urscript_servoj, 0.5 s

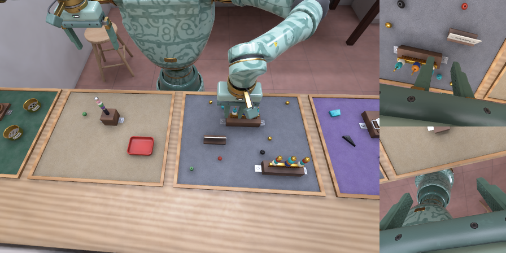R joints 128 46 -85 122 -104 125 -144, 373 -176 258, 0 0 -100, 0 -100 0, 110. L joints 112 45 -95 91 136 -114 83, 542 257 142, -1 0 -100, -1 -100 0, 30. Torso joints 264. Base. Camera 881 168 657, -49 -7 -87, -6 100 -5
servoj([2.2370, 0.8055, -1.4809, 2.1294, -1.8176, 2.1817, -2.5201]) # right
rq_move(0) # right
servoj([1.9492, 0.7889, -1.6545, 1.5934, 2.3700, -1.9941, 1.4535]) # left
rq_move(186) # left
set_torso([0.264])
set_base([0.000, 0.000, 0.0000])

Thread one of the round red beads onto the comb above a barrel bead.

servoj([2.2371, 0.8056, -1.4800, 2.1295, -1.8165, 2.1818, -2.5198]) # right
servoj([1.7516, 0.5125, -1.6040, 1.1195, 2.1764, -1.8704, 1.1945]) # left
rq_move(185) # left
set_base([0.000, 0.000, -0.0001])
